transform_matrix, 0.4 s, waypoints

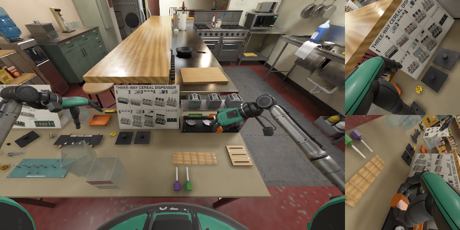R 437 -233 1001, 24 0 -97, -2 100 0, 27, tips 15 26 124, 23 69 126, 6 68 125, -10 42 56, -22 42 51. L 454 385 1065, 1 1 -100, -90 43 0, 96, tips 15 12 123, 21 -106 124, 4 -106 125, -13 -107 122, -28 -104 102. Base. Head 0 45. Camera 87 0 1457, 70 0 -71, 0 -100 0
right matrix: -0.971 -0.016 0.239 0.437 -0.016 1.000 0.002 -0.233 -0.239 -0.002 -0.971 1.001; gripper: 0.027; thumb: 0.015 0.026 0.124; index: 0.023 0.069 0.126; middle: 0.006 0.068 0.125; ring: -0.010 0.042 0.056; little: -0.022 0.042 0.051
left matrix: -0.435 -0.901 0.008 0.454 -0.901 0.435 0.008 0.385 -0.011 -0.004 -1.000 1.065; gripper: 0.096; thumb: 0.015 0.012 0.123; index: 0.021 -0.106 0.124; middle: 0.004 -0.106 0.125; ring: -0.013 -0.107 0.122; little: -0.028 -0.104 0.102
base: 0.000 0.000 0.000
head: -0.001 0.784

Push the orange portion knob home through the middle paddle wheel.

right matrix: -0.971 -0.014 0.240 0.504 -0.033 0.997 -0.076 -0.257 -0.238 -0.082 -0.968 1.026; gripper: 0.013; thumb: 0.016 0.038 0.121; index: 0.023 0.062 0.124; middle: 0.006 0.062 0.123
left matrix: -0.435 -0.901 0.008 0.454 -0.901 0.435 0.008 0.386 -0.010 -0.004 -1.000 1.065
head: -0.002 0.783
